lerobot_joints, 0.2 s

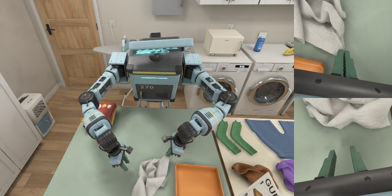R joints 106 25 -81 66 94 -77 -52, 635 -124 64, 4 34 -94, 100 0 4, 32. L joints 111 32 -90 86 99 -71 -38, 557 96 64, -2 -35 -94, -100 1 1, 2. Torso joints 413. Base. Camera 1083 24 869, -78 -6 -62, -7 100 -1
{"right_j1.pos": 106.3, "right_j2.pos": 25.4, "right_j3.pos": -80.6, "right_j4.pos": 65.8, "right_j5.pos": 93.9, "right_j6.pos": -76.7, "right_j7.pos": -52.2, "right_grip.pos": 29, "left_j1.pos": 110.8, "left_j2.pos": 31.9, "left_j3.pos": -90.4, "left_j4.pos": 86.5, "left_j5.pos": 99.2, "left_j6.pos": -70.6, "left_j7.pos": -38.3, "left_grip.pos": 2, "t1.pos": 413.5, "forward.pos": 0.0, "left.pos": 0.0, "turn_left.pos": 0.0}

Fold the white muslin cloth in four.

{"right_j1.pos": 107.0, "right_j2.pos": 25.9, "right_j3.pos": -80.8, "right_j4.pos": 66.9, "right_j5.pos": 93.7, "right_j6.pos": -77.4, "right_j7.pos": -51.3, "right_grip.pos": 29, "left_j1.pos": 112.2, "left_j2.pos": 36.5, "left_j3.pos": -92.0, "left_j4.pos": 91.5, "left_j5.pos": 100.6, "left_j6.pos": -71.0, "left_j7.pos": -37.7, "left_grip.pos": 4, "t1.pos": 412.2, "forward.pos": -0.1, "left.pos": 0.0, "turn_left.pos": 0.0}
